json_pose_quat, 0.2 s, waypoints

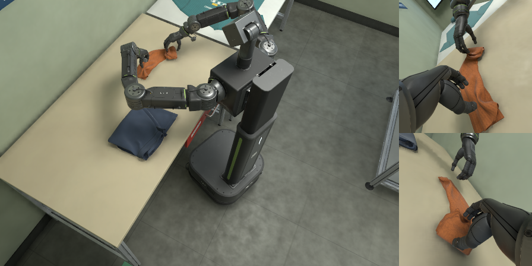R 566 -14 868, 6 19 -98, 53 83 19, 52, tips 12 7 105, 18 71 105, 3 72 105, -10 73 102, -23 74 92. L 563 192 897, 0 0 -100, -43 90 0, 39, tips 13 -13 104, 17 -65 105, 4 -65 105, -11 -66 102, -23 -68 92. Base. Camera -481 847 2158, 35 -39 -86, -69 -72 5
{"right": {"position": [0.566, -0.014, 0.868], "rotation": [0.002, 0.278, 0.955, 0.100], "gripper": 0.052, "thumb": [0.012, 0.007, 0.105], "index": [0.018, 0.071, 0.105], "middle": [0.003, 0.072, 0.105], "ring": [-0.010, 0.073, 0.102], "little": [-0.023, 0.074, 0.092]}, "left": {"position": [0.563, 0.192, 0.897], "rotation": [0.000, 0.223, -0.975, 0.002], "gripper": 0.039, "thumb": [0.013, -0.013, 0.104], "index": [0.017, -0.065, 0.105], "middle": [0.004, -0.065, 0.105], "ring": [-0.011, -0.066, 0.102], "little": [-0.023, -0.068, 0.092]}, "base": [0.000, 0.000, 0.000]}

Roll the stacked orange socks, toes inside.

{"right": {"position": [0.564, -0.017, 0.849], "rotation": [0.001, 0.277, 0.956, 0.100], "gripper": 0.053, "thumb": [0.013, 0.006, 0.104], "index": [0.018, 0.072, 0.105]}, "left": {"position": [0.564, 0.192, 0.896], "ring": [-0.011, -0.065, 0.102]}}
